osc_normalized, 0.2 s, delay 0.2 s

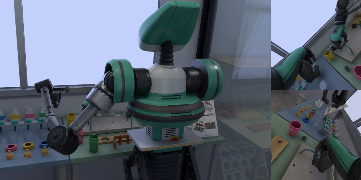R 470 243 81, 0 0 -100, 6 100 0, 0, tips 17 35 106, 19 54 108, 6 45 63, -10 43 56, -22 42 51. L 415 421 195, 29 -10 -95, -90 31 -31, 6, tips 18 -32 106, 18 -63 108, 7 -43 74, -10 -40 66, -21 -39 60. Base. Camera -945 484 724, 89 -33 -31, -32 -94 6

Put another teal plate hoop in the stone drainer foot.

[0.000, 0.000, 0.000, 0.000, 0.000, 0.000, 0.82, 0.000, -0.002, 0.000, -0.003, 0.019, 0.000, 0.000, -0.006, 0.036, -0.001, -0.007, 0.025, 0.000, -0.009, 0.015, 0.000, 0.000, 0.000, 0.000, 0.000, 0.000, 0.87, 0.000, 0.000, 0.000, 0.000, 0.000, 0.000, 0.000, 0.000, 0.000, 0.000, 0.000, 0.000, 0.000, 0.000, 0.000, 0.000, 0.000, 0.000]
